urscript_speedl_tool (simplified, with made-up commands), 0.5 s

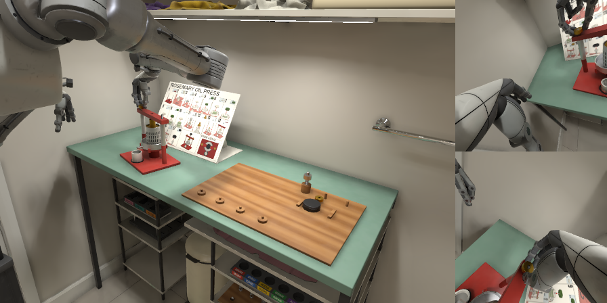R -339 305 1208, 1 100 -2, -71 2 70, 17, tips 16 35 133, 26 70 135, 6 67 133, -11 44 65. L -570 338 1029, 0 100 0, 17 0 -99, 104, tips 9 10 133, 25 -112 135, 6 -113 135, -11 -113 131. Base. Camera 1370, 1 38 92, 100 -3 0

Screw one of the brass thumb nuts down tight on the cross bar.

right: speedl(in_tool([0.001, 0.000, -0.002, -0.01, 0.00, 1.78]), a=5)
right: rq_move(248)
right: set_thumb([-0.003, -0.023, 0.009])
right: set_index([0.002, 0.013, 0.005])
right: set_middle([0.001, 0.007, 0.005])
right: set_ring([0.000, 0.002, -0.006])
left: speedl(in_tool([0.000, 0.001, 0.000, 0.00, 0.00, 0.00]), a=5)
left: rq_move(0)
left: set_thumb([0.000, 0.000, 0.000])
left: set_index([0.000, 0.000, 0.000])
left: set_middle([0.000, 0.000, 0.000])
left: set_ring([0.000, 0.000, 0.000])
set_base([0.000, 0.000, 0.000])
